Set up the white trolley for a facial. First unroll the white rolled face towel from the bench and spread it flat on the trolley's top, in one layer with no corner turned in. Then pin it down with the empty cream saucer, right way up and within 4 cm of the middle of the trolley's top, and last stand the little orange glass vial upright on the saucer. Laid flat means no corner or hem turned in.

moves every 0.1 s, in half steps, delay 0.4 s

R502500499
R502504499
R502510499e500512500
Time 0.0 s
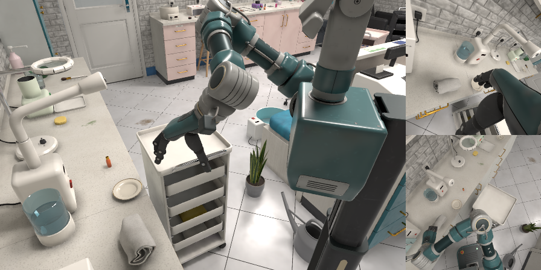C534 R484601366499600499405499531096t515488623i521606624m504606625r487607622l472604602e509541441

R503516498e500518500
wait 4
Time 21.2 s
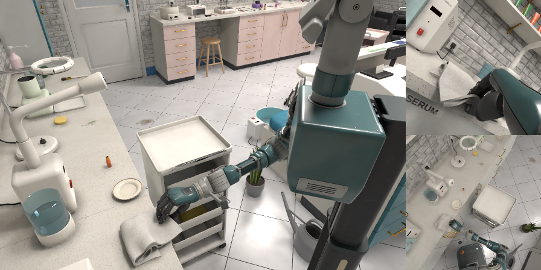C534 R464686393437571468437429469007t515533626i521556627m503555627r487551622l472552610e577666464

Rt501522494i499490496m500498497
Rm500496497r500499499
Ri499488496
Rr500497498
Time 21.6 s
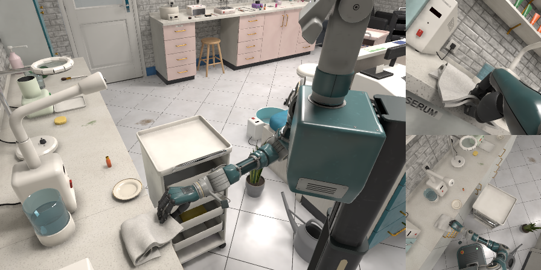C534 R464685393437571468437429469005t515531626i522553626m504551627r488548622l472549610e576666464

R502496499500498500500
R500476500500496500500
R499450503500494500500
R501424509500492500500
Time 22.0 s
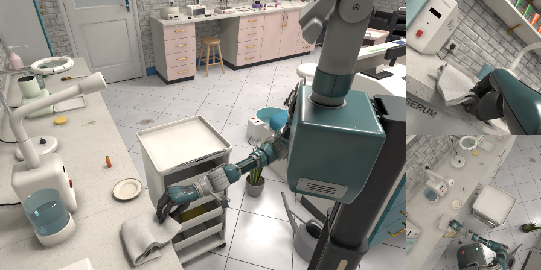C534 R464685393437571468437429469004t515534626i522554627m504552626r487549622l472549610e576666464

R503406517500490500500t501519494e453436581
R507398524502492499500e455424585
R511398526502494499500e464422577
R513400530501496497500
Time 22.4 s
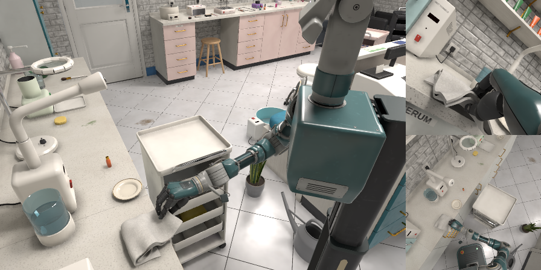C534 R463678394438571466438429467004t515534626i522553627m504552626r487549622l472549610e573663469

R512400532502498496500
R510400536504502495500
R507402540505504492500
R505408548505504492500
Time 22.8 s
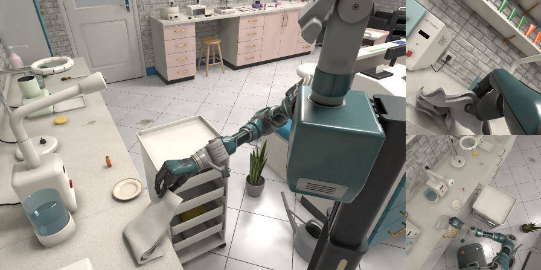C534 R465655400440571464439430464004t515534626i522553627m504552626r487549622l472549610e564645488

R502414557507506491500
R494426569507506491500
R486440578505504492500
R473464588503504493500
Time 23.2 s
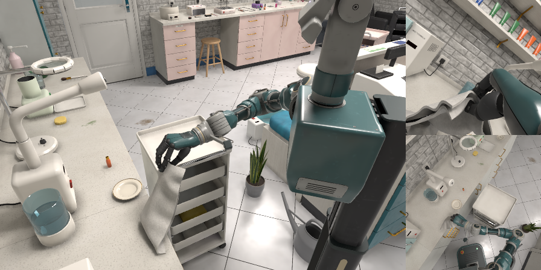C534 R466637408442574467436433463004t515534626i522553627m504552626r487549622l472549610e560633496

R465484593501504495500
R459498595501504495500
R456506594502504496500
R454510595502506496500
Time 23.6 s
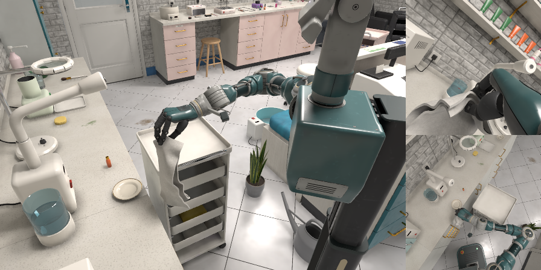C534 R464624424445578471431438463004t515533626i522553626m504552626r487549622l472549610e563613505

R453514593500506496500e503466505
R448518592500508496500
R443522592500510496500
R441528589499510494500
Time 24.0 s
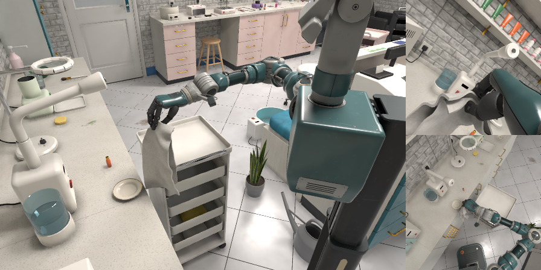C534 R456624444447581474428441464004t515533626i522553626m504552626r487549622l472549610e568603508

R440530587497510495500
R441528581497512495500
R447526576497510495500
R459518557500508496500
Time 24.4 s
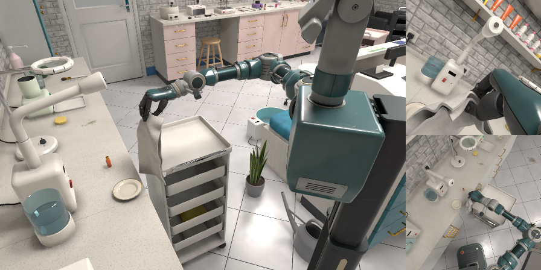C534 R443629466449583477423444470004t515533626i522553626m504552626r487549622l472549610e565600508

R472514540501506497500
R487504517
R498500504500502500500
hold
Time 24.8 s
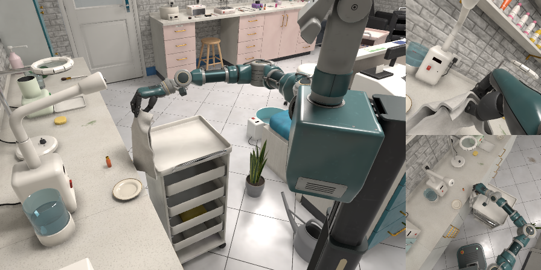C534 R432635482451584478419447476004t514533626i522553626m504552626r487549622l472549610e557606505

hold
R501498497
hold
hold
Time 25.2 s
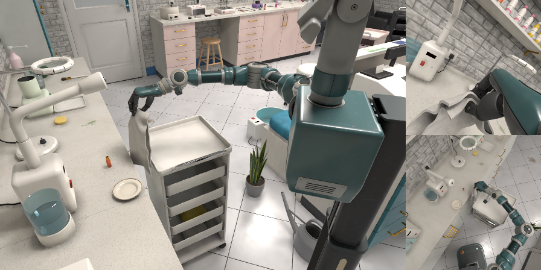C534 R431636485451585478418447477004t514533626i522553626m504552625r487549622l472549610e555607505

hold
hold
hold
hold
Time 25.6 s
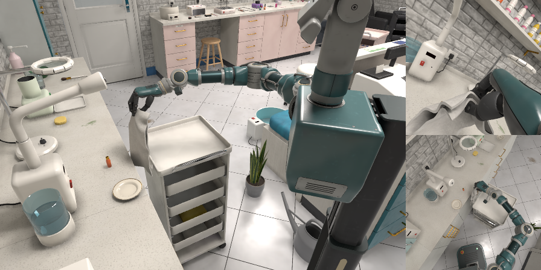C534 R430636485451585478418447478004t514533626i522553626m504552625r487549622l472549610e555607505

hold
hold
hold
hold
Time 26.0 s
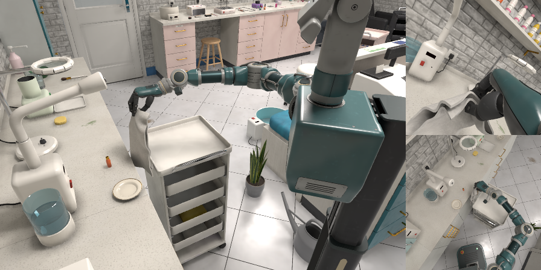C534 R430636485451585478418447478004t514533626i522553626m504552625r487549622l472549610e555607505

hold
hold
hold
hold
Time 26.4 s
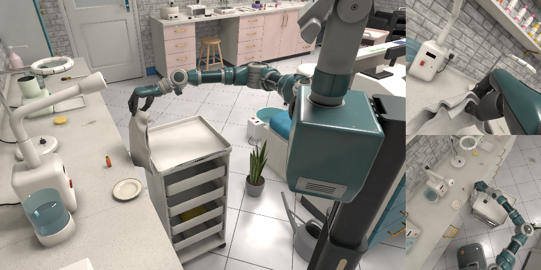C534 R430636485451585478418447478004t514533626i522553626m504552625r487549622l472549610e555607505

hold
hold
hold
hold
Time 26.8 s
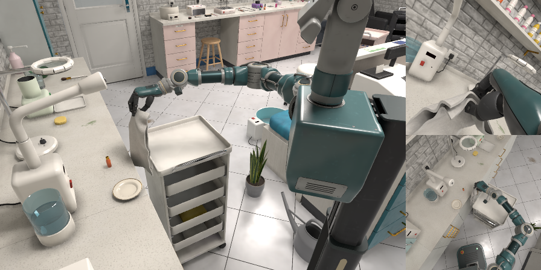C534 R430636485451585478418447478004t514533626i522553626m504552625r487549622l472549610e555607505

hold
hold
hold
hold
R511516503
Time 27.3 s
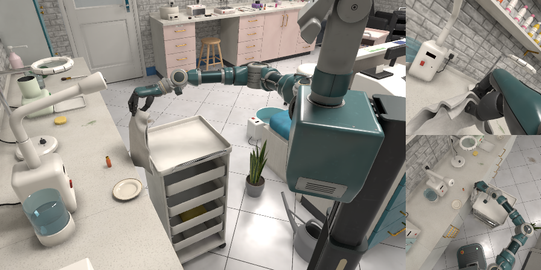C534 R430636485451585478418447478004t514533626i522553626m504552625r487549622l472549610e555607505

R522534510502498499500e513512502
R534550517501498497500
R538548521501498497500
R549548524
R558542526501500497500
R563540528
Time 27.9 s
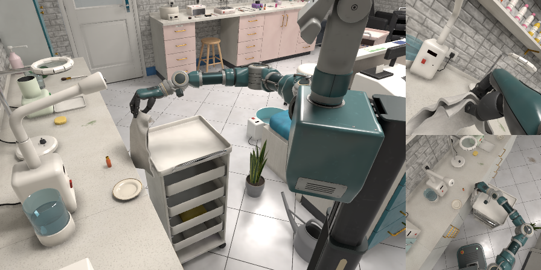C534 R433641486452585478418448476004t514533626i522553626m504552625r487549622l472549610e558608505

R563538528501500497500
R564538529501502497500
R564538529
R561538529501500497500
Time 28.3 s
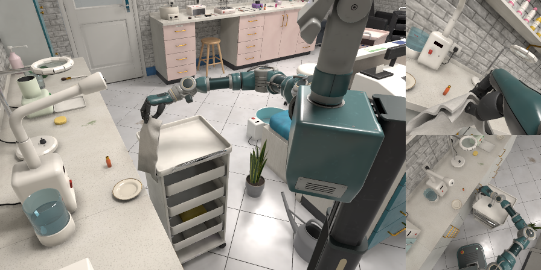C534 R442650491453586478417449476004t514533626i522553626m504552625r487548622l472549610e565612506

R559538528501500497500
R558540526
R557542525
R554540524502500499500
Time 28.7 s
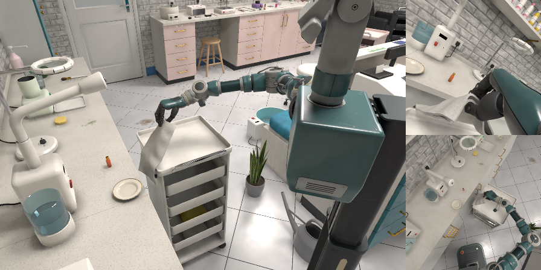C534 R457659499454587479416450477004t514533626i522553626m504552625r487548622l472549610e579613506

R551540523e532520490
R548540522501500497500e530530487
R547544521e527536484
R546542522e526536482
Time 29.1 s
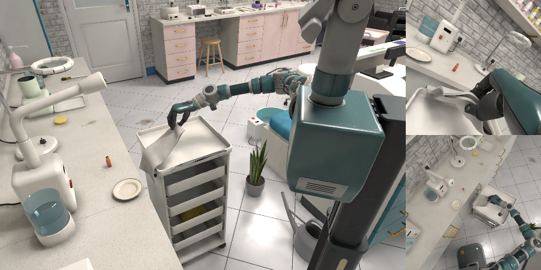C534 R467666504455587479416451477004t514533626i522552626m504552625r487548622l472549610e585614506

R547542521502500499500e525538480
R547538521e524540478
R545536520e521542476
R542534519e517538478
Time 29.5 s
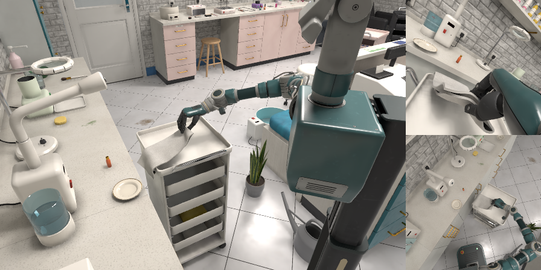C534 R478676509456588480415452477004t514533626i522552626m504552625r487548622l472549610e593620503

R539530519
R535524516
R533518513
R530516512e510514489
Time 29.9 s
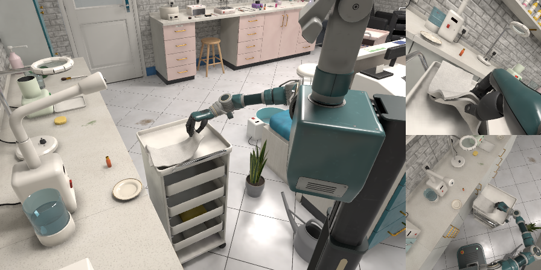C534 R488684514457588480415453476004t514533626i522552626m504552625r487548622l472549610e598628498

R530514512e508522486
R528514511
R525512511
R516506507
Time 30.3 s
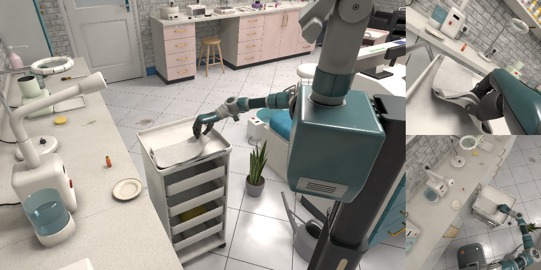C534 R495689518457588480415453476004t514533626i522552626m504552625r487548622l472549610e601630496

hold
hold
hold
hold
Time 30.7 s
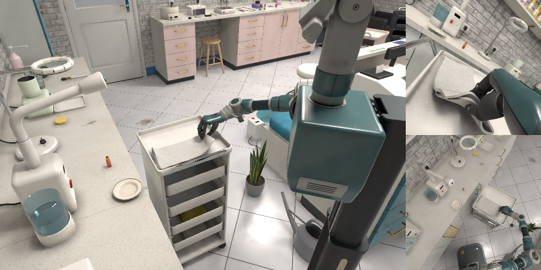C534 R500692520457588480415453477004t514533626i522552626m504552625r487548622l472549610e602632495

hold
R507498500
R513498502
R515498502
R514498503r501498499
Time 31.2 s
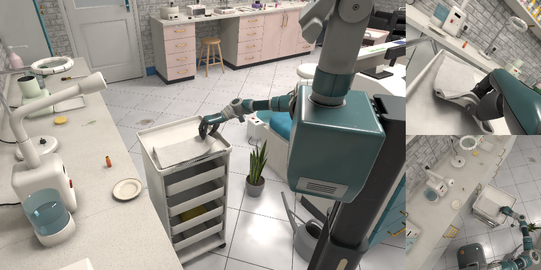C534 R500693521457588480415453476004t514533626i522552626m504552625r487548622l472549610e602632495

Rt502514496i499495498m500501499r500503500l499505500
Rt501503498i499506500m500508500r500508500l499511500
Rt501496498i499507498m500513500r500512500l500517500
Rt501496498i499515500m500512500r501510500l500513500
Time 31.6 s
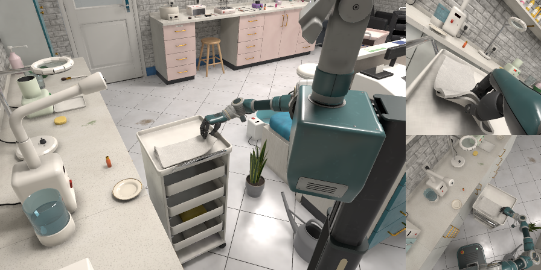C534 R503693522457588480415453476004t514533626i522552626m504552625r487548622l472549610e603632495

Rt501495499i499511497r501510500l500507500
Ri500510499r500507500l501504499
Rt500499500i500502500
R504496500t500499500i501502501m500501500r500503500l501504500
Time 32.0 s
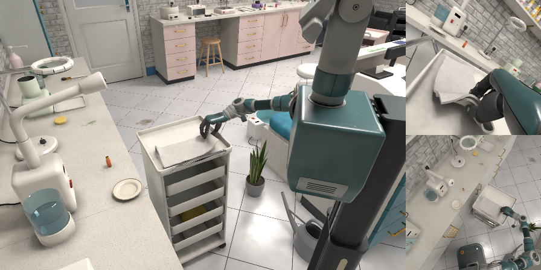C534 R503693522457588480415453476011t515532625i521556626m504561625r487558622l472562610e603632494

R514488503e507500496
R527478510t500497500i500502500m500503500r500503500l500503500e516500493
R535470512500502500500l500502500
R535466512497506499500t500497500i500502500m500503500r500503500l500503500
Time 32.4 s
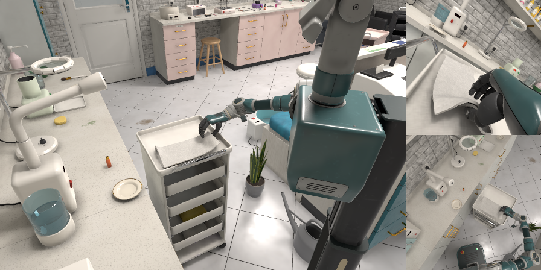C534 R503693522457588480415453476023t515528624i521567625m504566625r487566622l473567609e603632495

R523470503493514497500t500498500i500502500m500502500e532484495
R508480490491524496500t500497500i500503500m500503500r500503500l500503500e536496486
R497488483488532496500r500502500e535498484
R493490481487534494500t500497500i500502500m500502500r500502500l500502500e532488490
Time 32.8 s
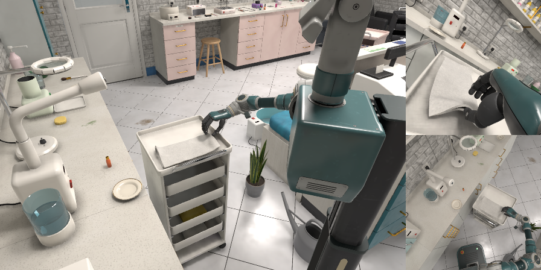C534 R508688525457588480414453477028t515525624i521568625m504568625r487569622l473571609e607631494

R491490482486534492500
R491492482486534492500t500498500i500502500m500502500r500502500l500502500
R491492482487534494500
R490492480487534494500t500498500i500502500m500502500r500502500l500502500
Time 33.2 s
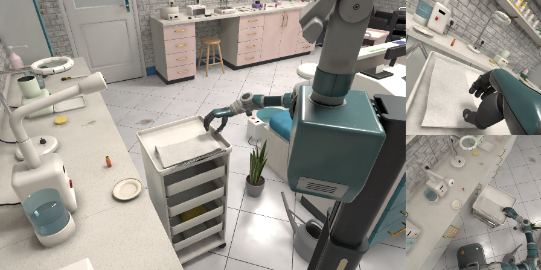C534 R509684523456588482410455500034t515522624i521571625m504572625r488572622l473574609e616627491

R490492480487534494500
R491494482487534494500t500498500i500502500m500502500r500502500l500502500
R491494482487536494500
R491492482487534494500t500498500i500502500m500502500r500502500l500502500
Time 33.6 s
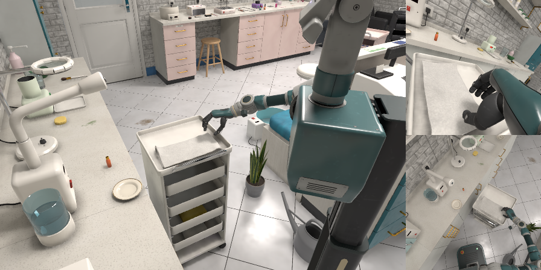C534 R507683520456589485412461526038t515520624i521573625m504574625r488574622l472576609e619618494

R489492478487532494500
R491494482489530493500l500502500
R496496486491522493500i500501500r500501500l500501500
R499498491496512498500
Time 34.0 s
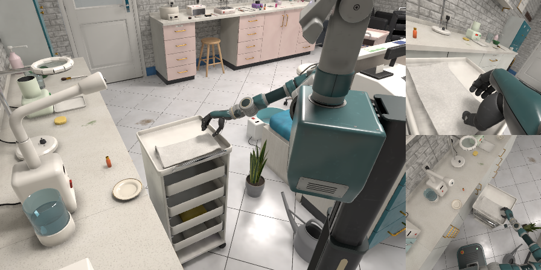C534 R505681517456589487420467550042t515519624i521575625m504576625r488576622l472578609e614601501

hold
hold
hold
Rt500499500
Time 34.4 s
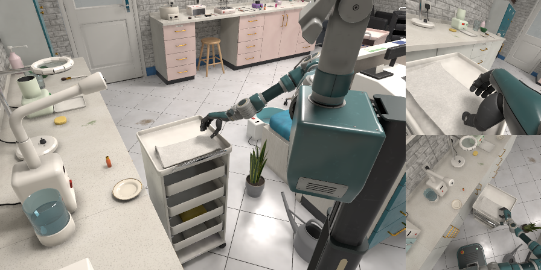C534 R504681515457589489428473564044t515518624i521577625m504576625r488577622l472579609e610598503

Rt500496501i499504501m500496498r500499500
Rt500487502i498514502m501483488r500486494l501493499
Rt500478501i495523500m502470469r502467475l504476491
Rt501476498i495523497m502472460r502465456l507461472
Rt500482497i496515496m502484466r504479453l505468456
Rt500491498m501498481l504485463
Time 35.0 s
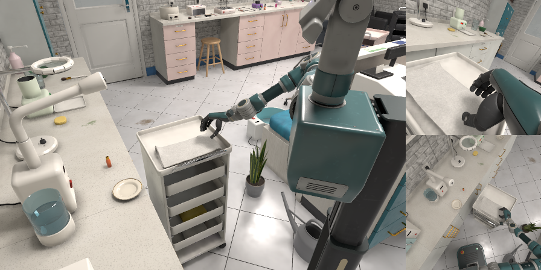C534 R504681515457589489428473564046t515515624i521579626m504574624r487577622l472579609e610598503

Rt500496499m500498492r500500487l501498478
Rm500500495r500501497
Rr500500498l500501497
Rl500500498
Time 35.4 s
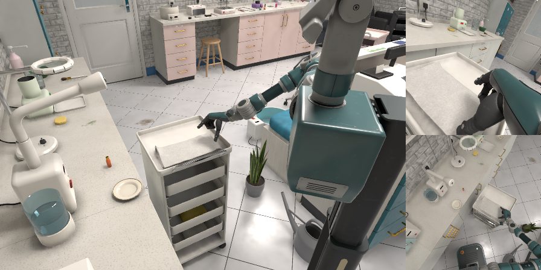C534 R504681515457589489428473564066t515492624i516601625m506544585r490540580l478540583e610598503

R501496497
R497492495499498503500l500500499
R493488488497496507500
R490482483495494508500
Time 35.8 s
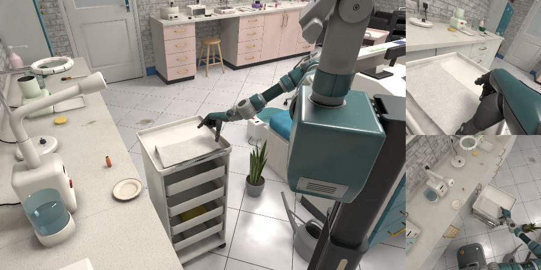C534 R504681515457589489428473564070t515488623i515601625m506543575r490541566l479539561e610598503

R487476478493492511500e505504497
R486472473491490512500e505502497
R485472467489488513500e507506496
R486470462488486512500e512514493
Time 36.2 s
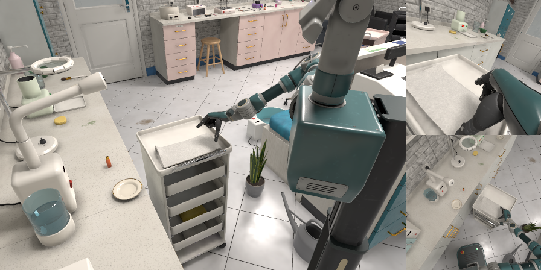C534 R503679513455588487428472563070t515488623i515601625m506543575r490540566l478539560e611598503

R489470458487484510500e515518491
R494470455486482508500e517518490
R498476454484482505500e517516490
R504482456487482501500e517516490
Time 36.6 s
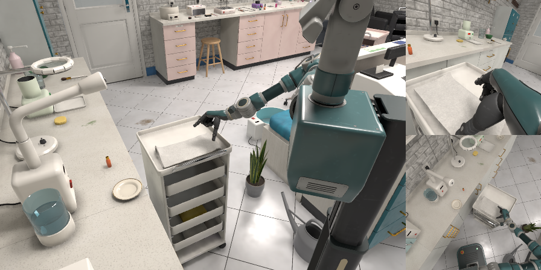C534 R499674508449583478425470559070t515488623i515601625m506543575r490540566l478539560e611599502

R508488458488484496500e516524488
R512494465489486490500e518526487
R514500473491490485500e518526487
R517506481493496481500e521528485
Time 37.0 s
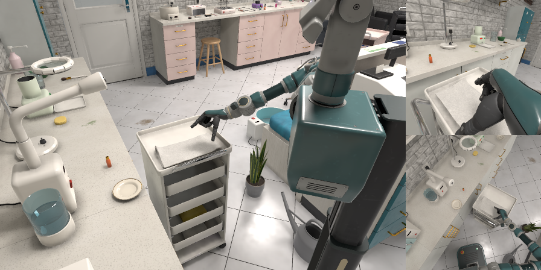C534 R498669498450578462419473552070t515488623i515601625m506543575r490540566l478539560e614601501

R517510490498502480500e517528485
R515512502501508478500e513526487
R514512515504514479500e510524489
R513512525505520481500
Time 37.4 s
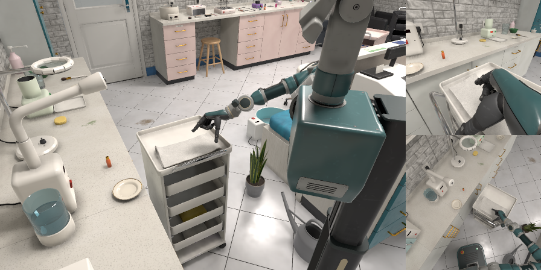C534 R500669493458578454414482548070t515488623i515601625m506543575r490540566l478539560e616604499

R511510533507526484500
R509506539511528487500e505516492
R508500544513530490500e503514493
R506496545512530493500e503512493
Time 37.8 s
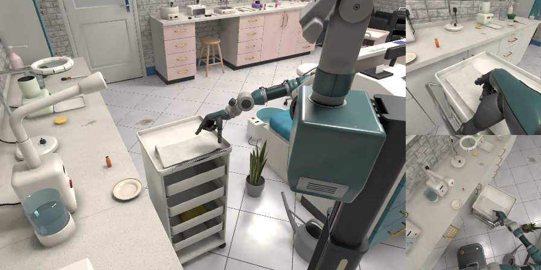C534 R504673496467585458417496556070t515488623i515601625m506543575r490540566l478539560e619610496

R503490545512530497500e503514493
R502488543512528500500e501512495
R502488538511526503500e501512495
R503488533508522502500e502508496
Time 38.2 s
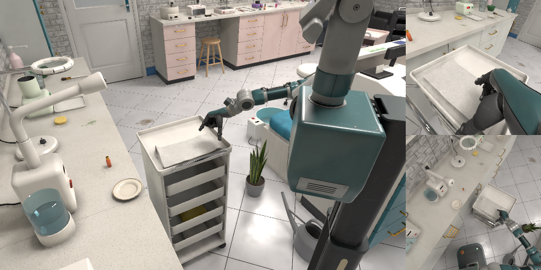C534 R506673504467589470428497570070t515488623i515601625m506543575r490540566l478539560e620613495

R503488524507518503500e502508496
R501490518507514503500e501506497
R501494509504508502500e501506497
Re502502499
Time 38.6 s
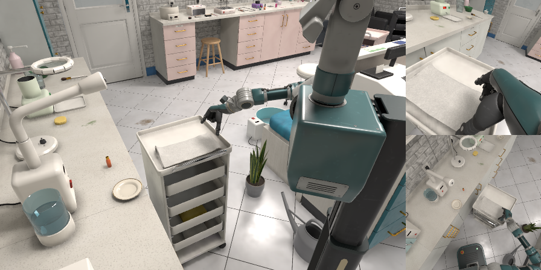C534 R506671514462591483443491582070t515488623i515601625m506543575r490540566l478539560e620616494

hold
R501498497
hold
R502500496t500502501i500499501
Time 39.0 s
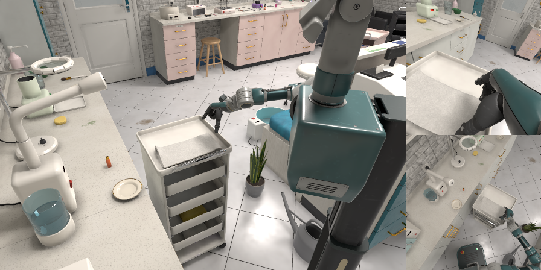C534 R506670517459591489450488586070t515488623i515601625m506543575r490540566l478539560e621617493

R506516490t500505501i500497500
R510536485t500507501i500495500
R516556479t500511501i500491500
R520568474t500512501i500488500
R521572473500502500500i500488500e514542468
R518568475t500506499i500488500
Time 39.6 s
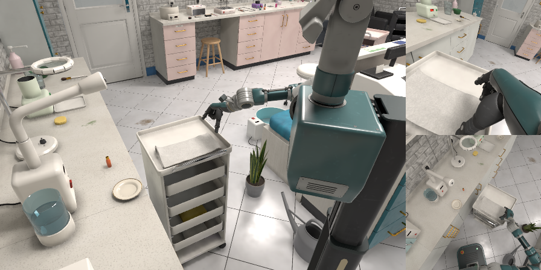C534 R507671517459591489450488586067t515489623i515600625m506543575r490540566l478539560e621618493

R512558481t500508499i500488500
R507546489t500510500i500489500
R502532496t500510500i500495500
R501524497t500511500i500497500
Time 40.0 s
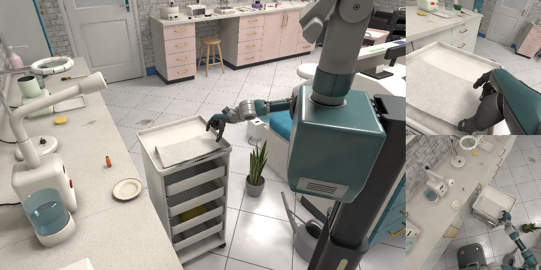C534 R511686512459591489450488586046t515503625i515585625m506543575r490540566l478539560e624628486

R499520498t500501500i500496500m500500499
R501520497i500499500
Rt500502500
Ri500497499
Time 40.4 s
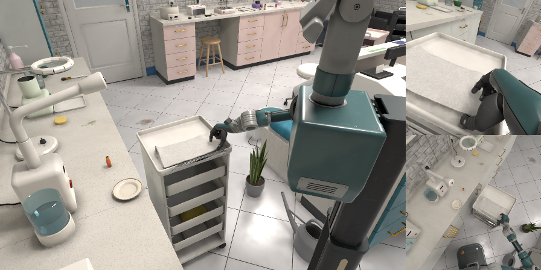C534 R512694510459591489450488586031t515512625i515574625m506543575r490540566l478539560e624633483

R501500497t500508499i500492499m500500499r500500498l501500498
Rt501510498i501489498m500500497r500500497
Rt500507499i500492499m500500497l501501497
Ri500496500m500500497r500500497
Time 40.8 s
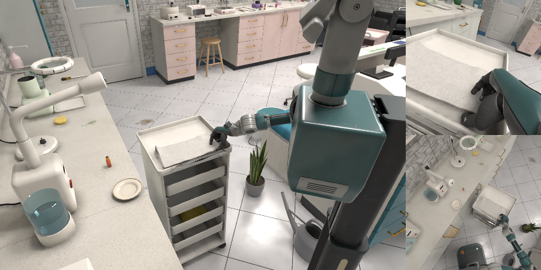C534 R512698510459591489450488586027t515516625i515573625m506543574r490540566l478539560e623635481

R499498498m500500497r500500497l500500498
R498498501t500499500i500500501m500500497l500500498
Rm500501499r499501499
Rm500500501r499501500l500501500
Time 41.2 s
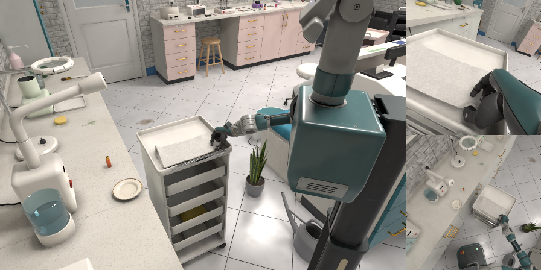C534 R512698510459591489450488586012t516526623i516563624m506543571r490540563l479539557e623635481

R501500497t500500501m500500502r500500502l500500501
Rm500500503l500500502
Rt500504500i500497499r500500502
R500496500t501509498i501492498m500500499r500501499l501500500
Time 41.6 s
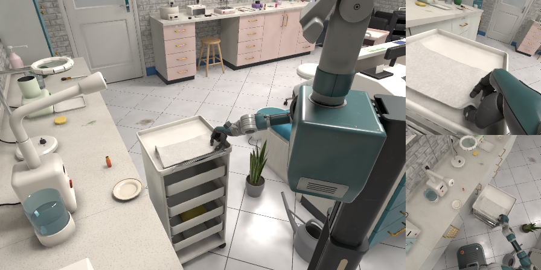C534 R512698510459591489450488586013t515525623i516563625m506544568r490541561l479540555e623635481

R498494501t501511497i501489497m500500497r500500497l501501498
R498496501r500500497
R498498501t500506499m500500497r500500497l500500498
R498500501i500497500m500500497r500501497l500500498
R498500501m500500497l500500498
